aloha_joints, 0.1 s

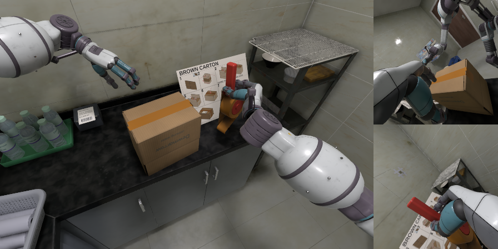R joints 48 41 -46 120 -12 -61 144, 758 -102 306, 73 64 -24, 66 -76 -1, 16, tips 20 39 153, 31 75 154, 5 77 154. L joints 101 54 -90 70 146 -82 -104, 737 314 307, 9 -37 -92, 34 88 -33, 90, tips 21 -3 153, 30 -113 155, 6 -113 154. Torso joints 526. Base. Head 6 46. Camera 161 8 703, 69 7 -72, 10 -100 0
[1.770, 0.951, -1.572, 1.230, 2.552, -1.428, -1.820, 0.75, 0.021, -0.003, 0.153, 0.030, -0.113, 0.155, 0.006, -0.113, 0.154, 0.842, 0.710, -0.811, 2.102, -0.214, -1.059, 2.520, 0.13, 0.020, 0.039, 0.153, 0.031, 0.075, 0.154, 0.005, 0.077, 0.154, 0.526, 0.000, 0.000, 0.000, 0.099, 0.799]

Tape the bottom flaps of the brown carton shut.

[1.770, 0.951, -1.572, 1.231, 2.553, -1.429, -1.820, 0.75, 0.021, -0.003, 0.153, 0.030, -0.113, 0.155, 0.006, -0.113, 0.155, 0.897, 0.790, -0.861, 2.074, -0.048, -0.947, 2.420, 0.01, 0.025, 0.071, 0.140, 0.029, 0.051, 0.144, 0.006, 0.070, 0.152, 0.526, 0.000, 0.000, 0.000, 0.100, 0.799]
